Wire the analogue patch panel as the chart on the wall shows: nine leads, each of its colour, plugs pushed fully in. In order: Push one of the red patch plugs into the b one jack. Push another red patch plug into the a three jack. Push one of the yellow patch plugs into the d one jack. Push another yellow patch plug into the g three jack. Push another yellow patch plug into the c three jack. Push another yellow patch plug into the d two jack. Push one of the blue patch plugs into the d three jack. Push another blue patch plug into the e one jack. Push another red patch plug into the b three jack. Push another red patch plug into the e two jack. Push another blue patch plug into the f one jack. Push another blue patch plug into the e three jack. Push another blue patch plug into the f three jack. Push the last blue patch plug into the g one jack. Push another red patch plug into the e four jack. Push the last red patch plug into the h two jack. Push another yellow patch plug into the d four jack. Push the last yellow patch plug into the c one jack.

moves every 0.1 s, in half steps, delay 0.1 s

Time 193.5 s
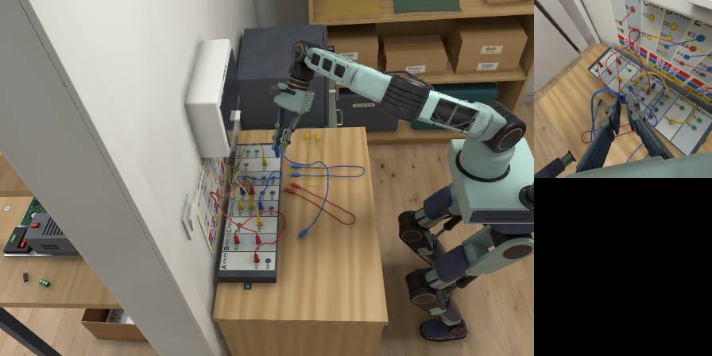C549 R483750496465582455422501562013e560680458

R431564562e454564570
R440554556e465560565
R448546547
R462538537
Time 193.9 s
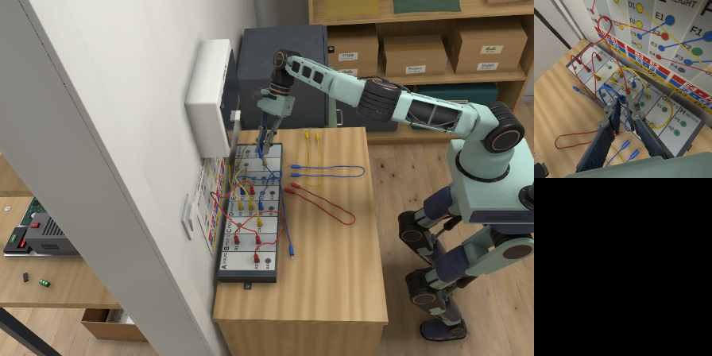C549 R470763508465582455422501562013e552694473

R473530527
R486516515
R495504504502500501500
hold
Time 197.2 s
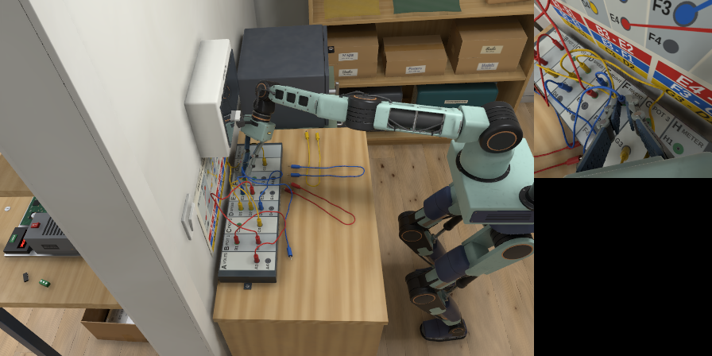C549 R455793512464582456422500563013e547718489

R502530504
R502530504
R502522504
R501512503
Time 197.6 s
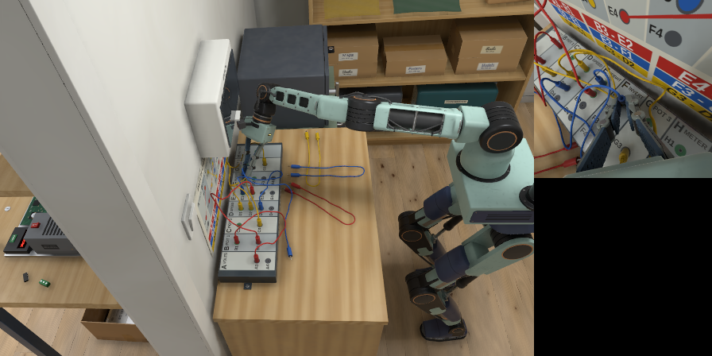C549 R455794512463582455422500563013e547718490

R500504500502502497500
R500502500
hold
hold
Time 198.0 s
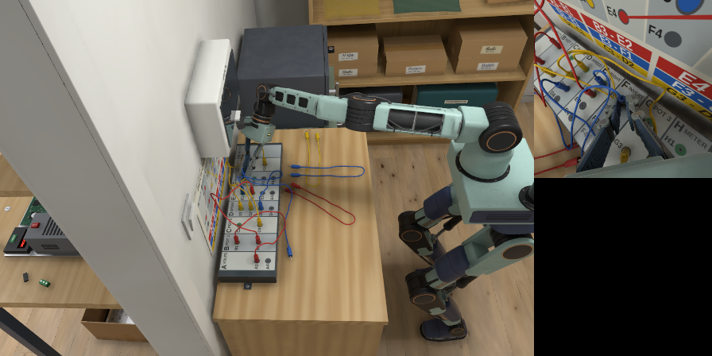C549 R455794512464582456423500564013e547718489

R502502501500500500515
hold
hold
R498500499
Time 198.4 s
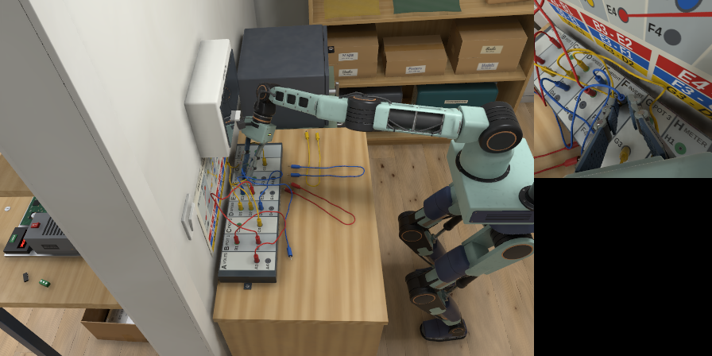C549 R455794513464582456423500564028e547718489

hold
hold
R507490504
R521472511
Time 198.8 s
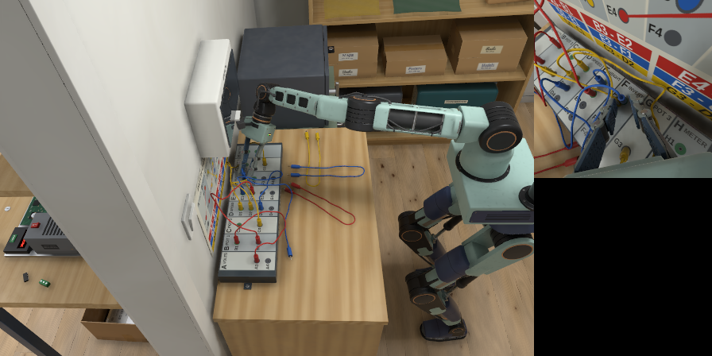C549 R455793513464582456423500564028e547717489

R536452511501496503500
R548440507504488505500e504450464
R545446493507474512500
R534464477510458521500
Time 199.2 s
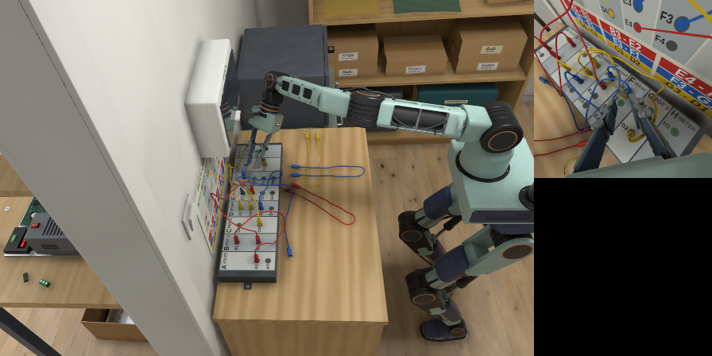C549 R464782514464582455418494556028e548707482

R526480464514448526500
R520490455515446529500
R517492452513448528500
R518496450512448529500
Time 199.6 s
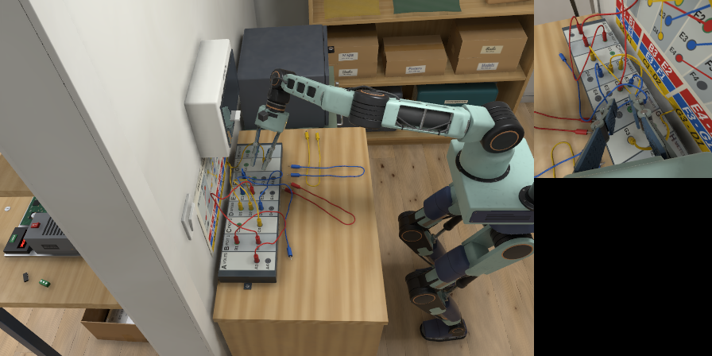C549 R469779505465579450406471520028e549702475

R517498449514448530500
R517500449513448532500e504496464
R519500445513448532500
R521502447513450532500
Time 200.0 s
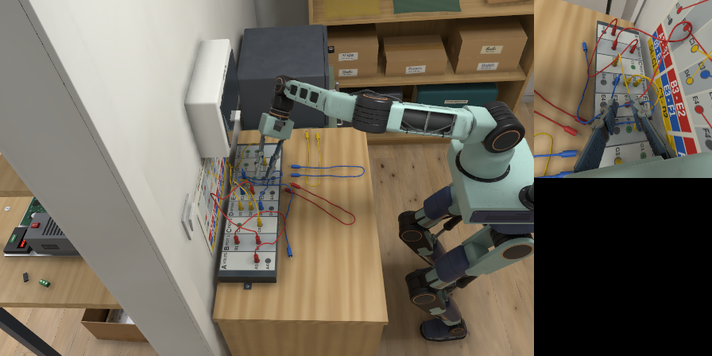C549 R473779493467576445416449480028e550700467

R519502448511450534500
R518504447510450535500
R518506447510452535500
R519508445510452535500e505504467
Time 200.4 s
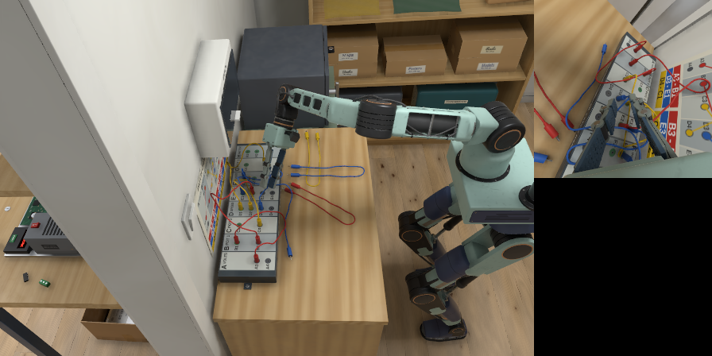C549 R477780480469573439450433446028e551699460

R519510445510452535500
R519512448511452538500
R519512448510452540500
R518514447508454539500
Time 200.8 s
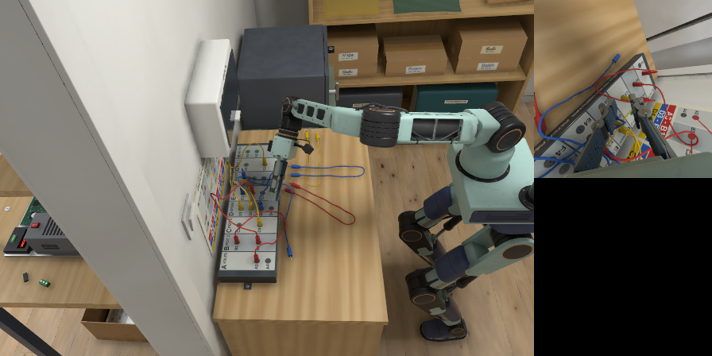C549 R481782469471569434493430429028e553699453

R517516449508454539500
R517516452510454540500e505514470
R517516452509454542500e506516468
R517518452508456543500e506514473
